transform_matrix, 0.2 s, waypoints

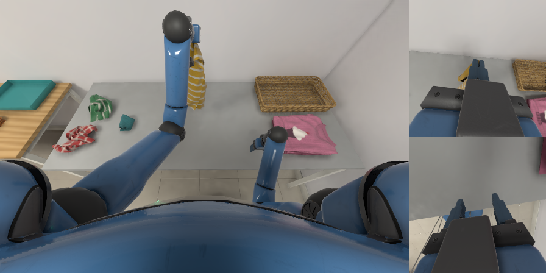R 424 -302 919, 18 0 -98, 0 -100 0, 60. L 731 56 1346, 88 -8 -47, -9 -100 0, 2. Base. Head 0 60. Camera 96 -2 1626, 50 0 -87, 0 -100 0
right matrix: 0.984 -0.003 0.176 0.424 -0.003 -1.000 -0.001 -0.302 0.176 0.000 -0.984 0.919; gripper: 0.060
left matrix: 0.467 -0.089 0.880 0.731 -0.044 -0.996 -0.077 0.056 0.883 -0.002 -0.469 1.346; gripper: 0.002
base: 0.000 0.000 0.000
head: 0.002 1.048

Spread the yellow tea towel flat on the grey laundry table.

right matrix: 0.984 -0.003 0.175 0.424 -0.002 -1.000 -0.003 -0.300 0.175 0.002 -0.984 0.919
left matrix: 0.467 -0.088 0.880 0.731 -0.042 -0.996 -0.078 0.057 0.883 -0.001 -0.469 1.345; gripper: 0.000
